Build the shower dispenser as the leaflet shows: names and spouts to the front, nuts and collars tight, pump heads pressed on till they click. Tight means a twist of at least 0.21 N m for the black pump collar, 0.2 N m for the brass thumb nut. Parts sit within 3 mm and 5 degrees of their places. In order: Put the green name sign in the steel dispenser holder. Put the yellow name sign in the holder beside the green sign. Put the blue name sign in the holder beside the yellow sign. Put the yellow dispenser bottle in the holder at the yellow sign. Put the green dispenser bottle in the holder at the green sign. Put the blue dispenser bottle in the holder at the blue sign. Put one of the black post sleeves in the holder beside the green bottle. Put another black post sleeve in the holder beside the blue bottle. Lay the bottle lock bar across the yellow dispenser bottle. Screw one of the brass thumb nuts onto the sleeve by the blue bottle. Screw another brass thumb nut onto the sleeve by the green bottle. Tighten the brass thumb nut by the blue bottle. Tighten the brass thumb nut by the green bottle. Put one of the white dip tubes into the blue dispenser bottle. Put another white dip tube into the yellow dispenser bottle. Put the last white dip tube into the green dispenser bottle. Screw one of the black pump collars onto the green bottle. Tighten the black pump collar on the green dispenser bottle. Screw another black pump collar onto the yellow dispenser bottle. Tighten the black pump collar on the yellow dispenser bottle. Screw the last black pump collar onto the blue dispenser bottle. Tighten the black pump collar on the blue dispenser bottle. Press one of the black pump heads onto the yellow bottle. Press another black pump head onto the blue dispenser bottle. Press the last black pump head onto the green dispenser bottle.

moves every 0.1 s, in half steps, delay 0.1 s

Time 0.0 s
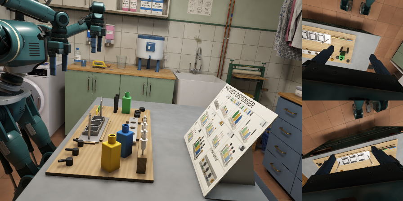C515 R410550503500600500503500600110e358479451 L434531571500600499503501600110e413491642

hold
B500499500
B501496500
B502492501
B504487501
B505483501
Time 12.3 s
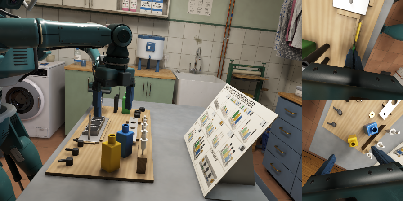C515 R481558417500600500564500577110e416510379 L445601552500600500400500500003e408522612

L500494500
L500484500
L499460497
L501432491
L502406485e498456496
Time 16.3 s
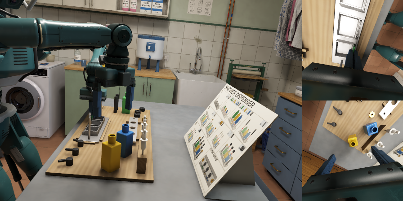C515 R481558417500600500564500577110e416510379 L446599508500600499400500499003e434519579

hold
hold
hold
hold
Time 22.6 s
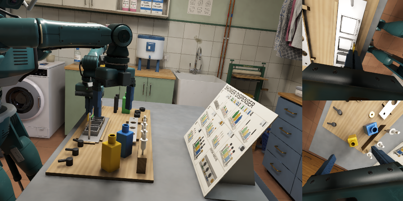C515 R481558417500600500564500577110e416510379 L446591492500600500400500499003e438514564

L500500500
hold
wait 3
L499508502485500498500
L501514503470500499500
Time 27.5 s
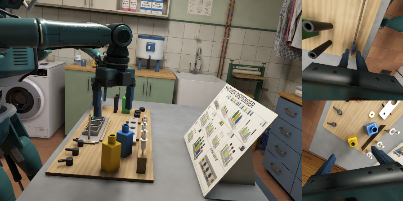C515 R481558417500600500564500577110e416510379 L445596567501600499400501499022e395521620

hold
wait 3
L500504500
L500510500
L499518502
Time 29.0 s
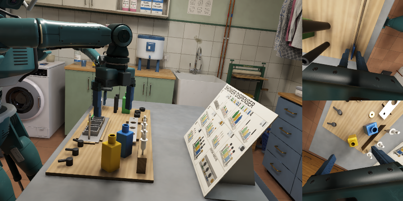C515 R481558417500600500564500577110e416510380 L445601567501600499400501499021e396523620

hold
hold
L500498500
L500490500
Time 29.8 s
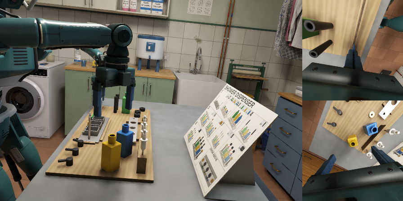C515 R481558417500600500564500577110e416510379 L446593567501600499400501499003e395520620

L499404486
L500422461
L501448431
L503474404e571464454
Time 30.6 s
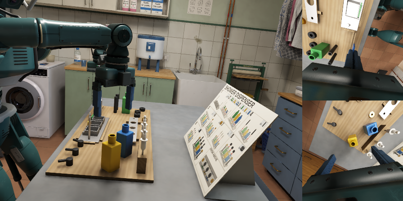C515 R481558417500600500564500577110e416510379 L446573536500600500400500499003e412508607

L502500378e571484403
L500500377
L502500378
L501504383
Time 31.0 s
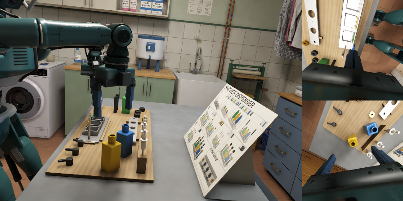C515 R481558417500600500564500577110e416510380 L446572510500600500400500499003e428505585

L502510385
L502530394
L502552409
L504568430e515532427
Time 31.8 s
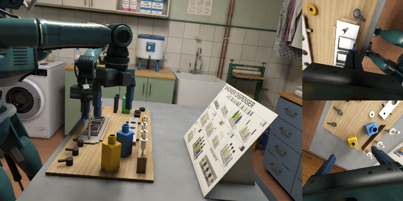C515 R481558417500600500564500577110e416510380 L446590476500600499400500499003e439514548

hold
hold
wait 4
R500504500500500500460 L502508501487498499500
R500508500500500500460 L501516503475498499500
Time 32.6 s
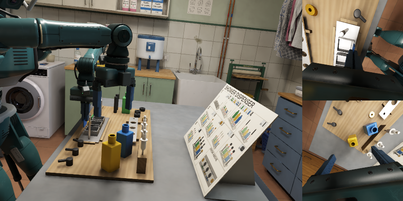C515 R481558417500600500564500577110e416510380 L446591475500600499400500499003e439515548

R499514502500500500460 L502516504481500501500
R500518500500500500462 L504512500493500500500
R501522498 L503510499
R500524500 L502510501
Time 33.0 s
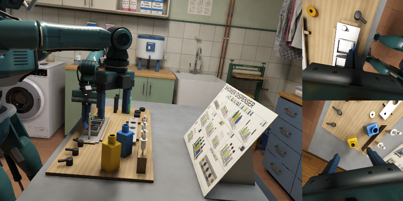C515 R481561418500600500564500577078e416511379 L446594476500599487400500499003e440518555

R499522502 L501506505
R500522500 L501504505502500501500
R500524500 L501506503512500500500
R500524500501500498500 L500510500523500500500
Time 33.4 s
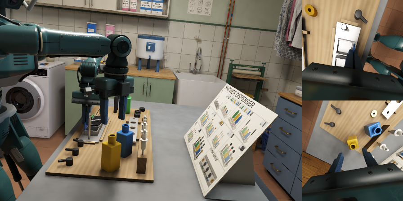C515 R481566417500600500564500577058e416513379 L446595476500599487400500499003e440519555

R500522500 L499518497522500499500
R500520500 L499520497512500500500
R499516502 L500514500504500500500
R500512500 L500504500
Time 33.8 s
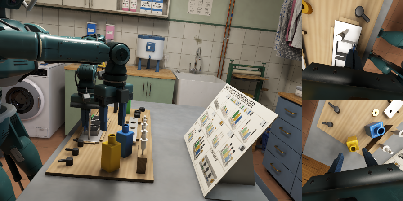C515 R481571417501600501564499577058e416515378 L446598475500600499400500499003e440519547

R500508500
R502506501
hold
hold
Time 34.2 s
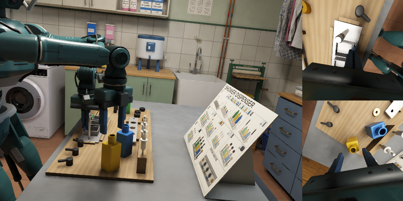C515 R481573418501600501564499577058e416516378 L446599475500600499400500499003e440519547

hold
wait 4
R500510500502500501500 L500500500500500500540
R499522502 L500500500500500500540
R499540502501502503500 L500500500500500500540
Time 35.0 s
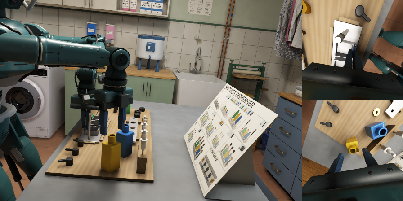C515 R481574418500600501564499577058e416516378 L446599475500600499400500499009e440519547

R499554502e505514503 L500498500500500500540
R500558500500500500500e505514503 L500486500500500500536
R501554498 L500468500
R500538500 L500436500
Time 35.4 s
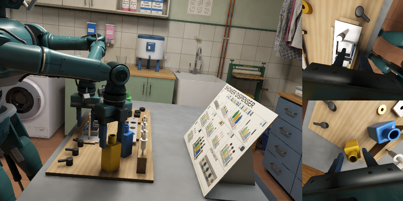C515 R481586418499600501565500576058e417519379 L446597475500600499400500499045e440519547

R500522500 L502410504500498500500
R500508500 L507406520500490500500
L515420541502478501500
L529450573502460501500
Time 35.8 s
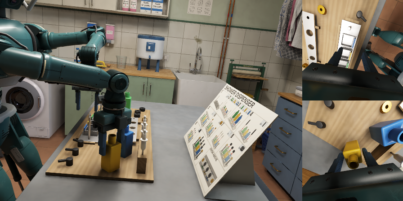C515 R481590418499600501565499576058e418522379 L448578478501600499400500493058e439510551

L542478599500446500500
L547494613500440500500e477486598
L549498619500436500500
L549498619500436500500
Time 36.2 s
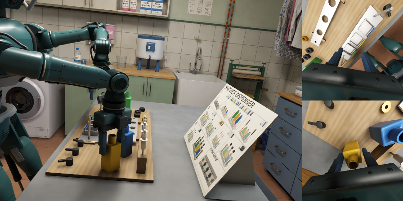C515 R481590418499600501565499576058e418522379 L457573500501600499411500454058e435505568

L549498619502436501500
L549498619502436501500
L550498620500436500500
L549500619501436498500e465502556
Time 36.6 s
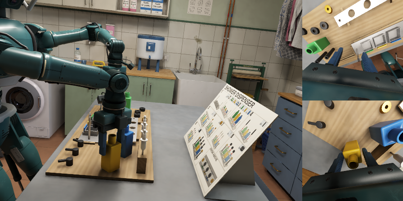C515 R481590418499600501565499576058e418522379 L468573526500600499443500418058e428505587

L550500617503436499500e467498545
L546502608502442501500
L538506594500450500500
L525508564501466498500
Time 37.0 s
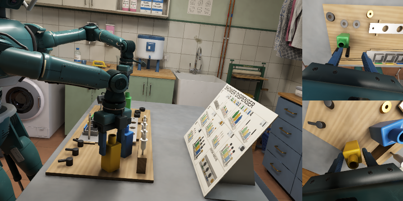C515 R481590418499600501565499576058e418522379 L478573550500600500485500401058e421506597

L514510536501480498500
L506506513
hold
hold
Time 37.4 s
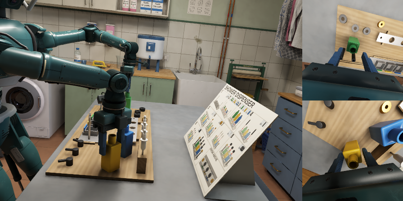C515 R481590418499600501565499576058e418522379 L481575558501600500499500400058e419508600

hold
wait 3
R500500500500500500460
R500500500500500500460
R500500500500500500460
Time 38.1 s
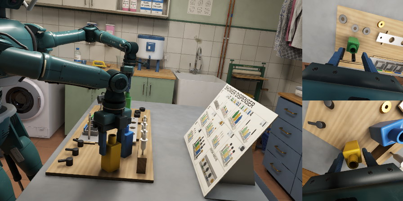C515 R481590418499600501565499576055e418522379 L481575557501600500498500400058e419508600

R500500500500500500460
R500500500500500500490
R500500500500500500490
R499494502500500500490 L500506500
R499482502 L501514498
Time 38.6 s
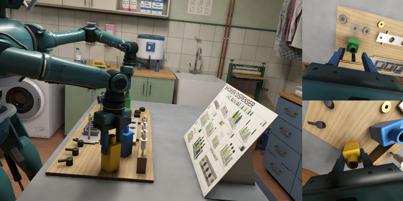C515 R481590418499600501565499576044e418522379 L481575557501600500498500400058e419508600

R498456508500498500500 L498530499499498502500
R495426516500496500500 L498546499
R492398525500494500500 L500556500
R489386531500492500500 L500556500
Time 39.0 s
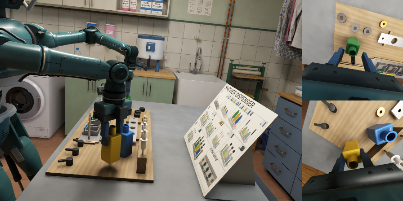C515 R480580420500600501564499577043e417518379 L481581557500600499499499400058e420511600

R486388540500488500500e504452514 L500546500
R480404553499484502500e508452521 L500528500
R473432574499480502500 L500514500
R464464597500474500500
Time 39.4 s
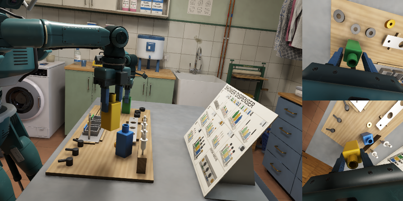C515 R477557428500600501556499583043e418509382 L481591557500600499499499400058e422515599

R458488612500470500500
R456498618502468501500 L500500500
R455500620502468501500e537486559
R455500620502466501500e538484566
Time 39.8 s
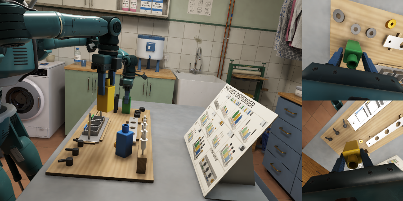C515 R468553451499600500537500593043e424505390 L481591557500600499499499400058e422515599

R455506620502466501500e538488573
R458516615502470501500
R464538597500474500500
R472566576501478498500
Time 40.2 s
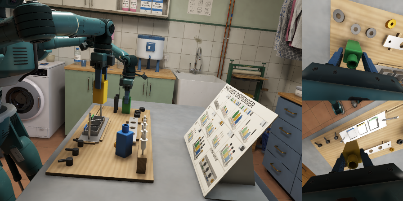C515 R458554477499600500514500599043e433503406 L481591557500600499499499400058e422515599

R479590555503484499500
R483598541502488501500
R488582528500492500500
R495552516e507520516
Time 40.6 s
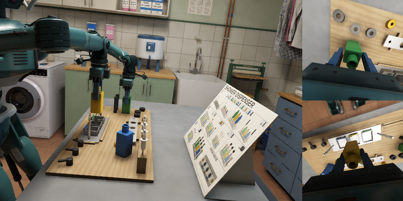C515 R453572490499600500500500600043e438511417 L481591557500600499499499400058e422515599

R499526506e502504508
Re500502500
hold
hold
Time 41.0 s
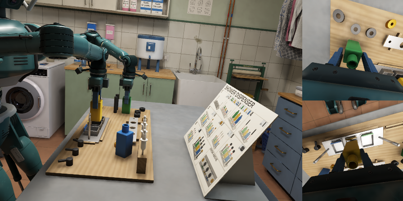C515 R453579493499600500499500600043e439514419 L481591557500600499499499400058e422515599

hold
R500500500
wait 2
R500502500500498500500
R500506500
R500512500
R500518500499500502500
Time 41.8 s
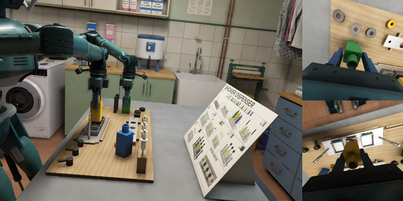C515 R453580492499600500498500600043e439514419 L481591557500600499499499400058e422515599

R499520502
R499522502
R500522500
R501522498
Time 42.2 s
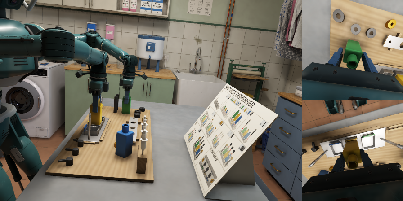C515 R453584493498600500498500600043e440516420 L481591557500600499499499400058e422515599

R500516500
R500512500
hold
hold
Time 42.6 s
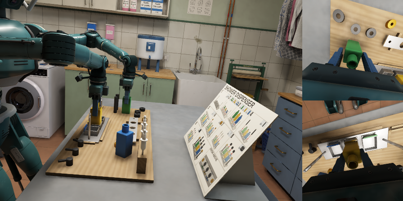C515 R453588493498600500498500600043e440518420 L481591557500600499499499400058e422515599

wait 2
R500502500500500500514 L500500500500500500460
L500500500500500500460
L500500500500500500460
L500500500500500500460
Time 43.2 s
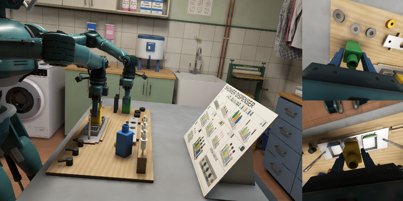C515 R453588493498600500498500600053e440519420 L481591557500600499499499400048e422515599

L500500500500500500490
L500500500500500500490
L500500500500500500490
hold
L500494500
L498484499
R500494500 L498460496
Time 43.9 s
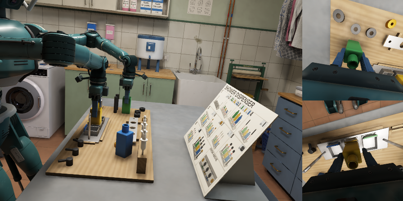C515 R453588493498600500498500600057e440519420 L481591557500600499499499400044e422515599

R500484500 L494430490e494464499
R500468500 L491406483
R500452500 L487392479
R501434498 L481396468
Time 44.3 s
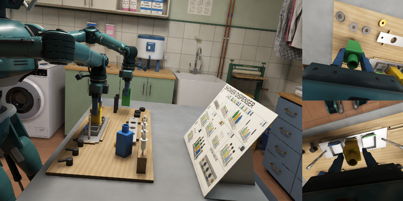C515 R453585493498600500498500600057e440517420 L480577555500600499499499400044e420509599

R502420497 L473416454502500501500
R513420482500504500500 L463442432
R528436461500512500500 L454472413500498500500
R547458435500522500500e482478452 L445490400e517474463
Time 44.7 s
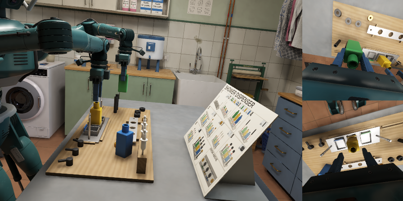C515 R454569491499600500499500600057e438509418 L474559545500600500499500400044e419500597

R563480412500528500500 L442498394e520470454
R570498400498530499500 L442502394e525478450
R572510396498532499500 L444508398499498502500e528486444
R571518398500532500500 L453526417
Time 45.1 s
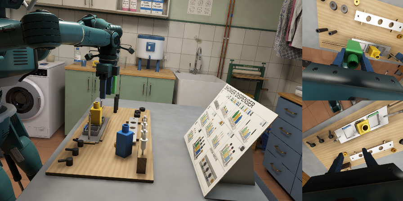C515 R466563474499600500518500598057e434507406 L461558523501600500500500400044e423495587

R571526398500532500500 L467552441
R567530405498530499500 L481576466
R561532415498528499500 L492588486
R547530432498522499500 L498578496
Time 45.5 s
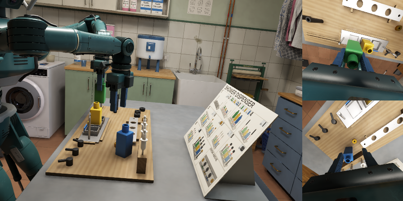C515 R481568452499600501541500591057e430511397 L453568509500600500501500400044e429497578

R529522459498512499500 L500552500
R513514482498506499500 L500524500
R504506493 L500508500
hold
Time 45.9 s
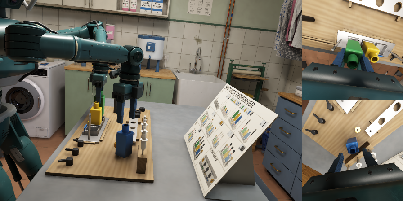C515 R489573442499600500551500586057e430515395 L453580508500600500501500400044e432503577

hold
hold
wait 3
R499508502501500498500 L501502503
R501520503 L501506503
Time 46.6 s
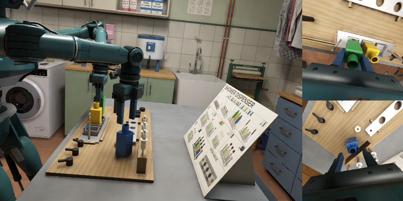C515 R489573442499600500551500586057e430515395 L453580508500600500501500400044e432503577

R501540503 L499512502501498498500
R502554501500498500500 L500518500
R500558500 L500522500498500499500
R498552499 L500524500
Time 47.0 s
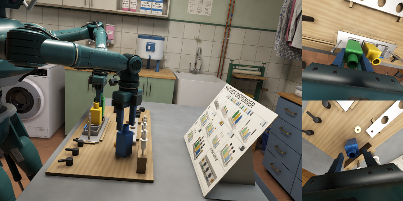C515 R489581442500600501551500586057e430518395 L453583508501600500502500400044e432504577

R500538500 L500524500
R500522500 L500522500
L500518500e503502490
Re498494499 L500512500
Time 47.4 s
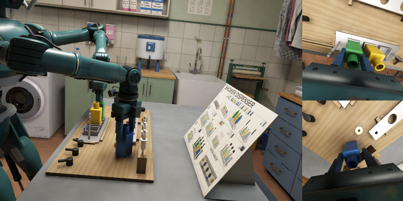C515 R489590442500600501551500586057e431522396 L453588508501600499501499400044e433507577

L500506500
R500500500
hold
hold
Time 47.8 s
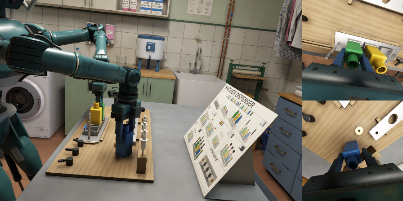C515 R489590442500600501551500586057e431522396 L453589508501600499502499400044e433506576

R500500500500500500460 L500502500500500500511
R500500500500500500460
R500500500500500500460
R500500500500500500460
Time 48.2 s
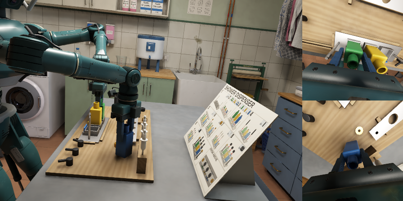C515 R489590442500600501551500586044e431522396 L453590508501600499502499400055e433506576

R500498500500500500490
R500486500500500500490
R499470502501502498490
R494438506500506500500
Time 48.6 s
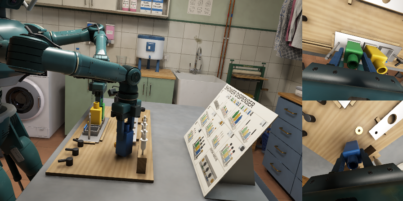C515 R489588442500600501551499586043e431521396 L453590508501600499502499400055e433507576

R488410512500510500500 L500498500
R483390518500514500500 L499488502
R477388524500518500500 L499476502
R461406540502530501500e493446508 L500460500
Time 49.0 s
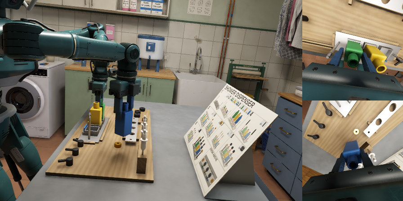C515 R486568445501600501558499581043e429513395 L453588509501600499502499400055e433506576

R443436557501546503500e493458508 L500442500
R425470572499560502500e499470513 L501424503
R414490584500570500500e502474517 L501416510
R409500588502576501500e505474526 L507424532
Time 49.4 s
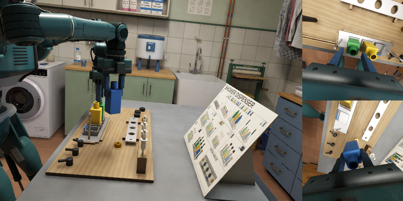C515 R472556458500600500584500554043e428504396 L453574509501600499501499400055e430500578

R413508586502572501500e510476534 L513444561
R429534570502558501500e514488536 L521470591502502501500
R450560550502542501500 L525494612
R473584526501524503500 L527510620500502500500
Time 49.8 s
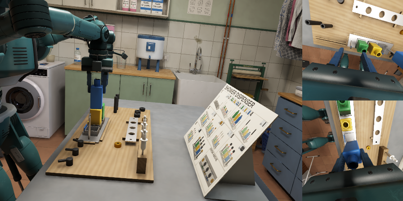C515 R455561474501600499600500510043e430499403 L457564524501600499501499400055e423496588

R492594509502510501500 L527522620500502500500
R499574502 L526540617502502501500
R500542500 L526550610502502501500
R500516500 L522554601500502500500e465530540
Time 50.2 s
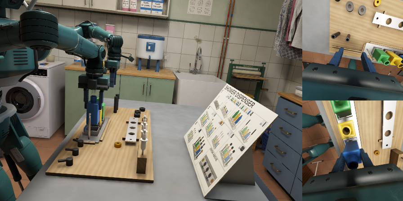C515 R453578476500600500600500502043e434507406 L463570550500600499499499400055e413503604

L518552587501502498500
R501500498 L514540559
L508524530
L503512511
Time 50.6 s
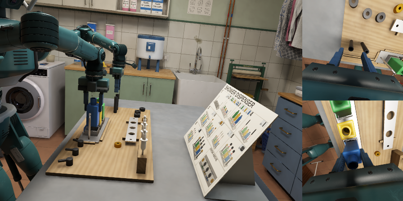C515 R453579477500600500600500502043e434508406 L466580566501600499498499400055e407509611

hold
L500500500500500500500
hold
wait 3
R500502500 L500510500500500500477
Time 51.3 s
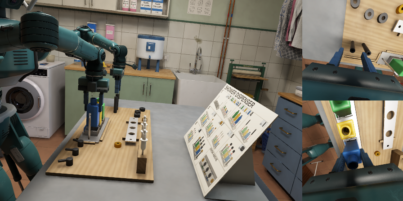C515 R453579476500600500600500502043e434508405 L467581567501600500498500400055e407510612

R500506500499500502500 L500520500
R500512500 L499534502499502502500
R498518499 L500544500
R498522499 L500538500500500500500
